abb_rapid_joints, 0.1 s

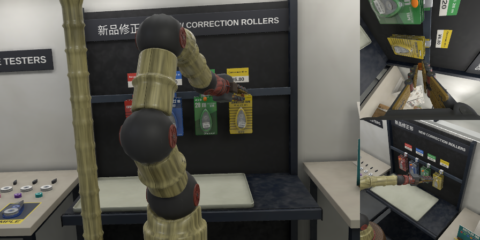R joints 8 -38 58 95 -115 18 -155, 638 -165 371, 87 -41 -28, 29 -2 96, 11. Torso joints 39. Base. Camera -919 -175 566, 97 15 -18, 15 -99 -5
MoveAbsJ [8.3,-38.3,58.0,94.8,-115.4,17.8,-154.6], vmax, fine, tool0;
g_MoveTo 11.1;
Set_torso [39.5];
Set_base [0.0,0.0,0.0];

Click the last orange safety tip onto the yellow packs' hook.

MoveAbsJ [9.2,-38.5,58.9,93.5,-118.4,15.4,-155.2], vmax, fine, tool0;
g_MoveTo 0.0;
